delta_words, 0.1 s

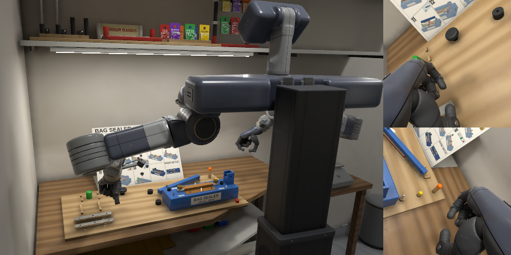R 276 477 1426, 0 100 0, -88 0 47, 10, tips 17 30 107, 18 65 108, 7 44 74, -10 40 66, -22 39 60. L -276 589 1110, 4 100 -7, 41 -8 -91, 16, tips 17 -25 107, 17 -69 108, 6 -44 74, -10 -40 66, -21 -39 60. Base. Camera 657, 1 25 97, 100 -3 0

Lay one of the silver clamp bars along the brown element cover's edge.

R right 0 open 1t500499500i500500500m500500500r500500500l500500500 L left 39 down 11 near 16 tipaway 0 open 1t500500500i500499500m500500500r500500500l499500500 B500500500
